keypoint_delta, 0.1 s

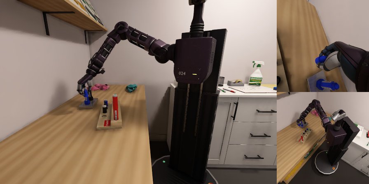R -319 222 758, 0 100 0, -72 0 -69, 19, tips 13 24 104, 20 56 105, 5 54 105, -8 35 48, -18 35 44. Base. Camera 1146, 0 27 96, 100 0 0

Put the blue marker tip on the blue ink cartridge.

R489482529485499491511499507t501508499i500497500m500495498r500500500l500500500 B500500500
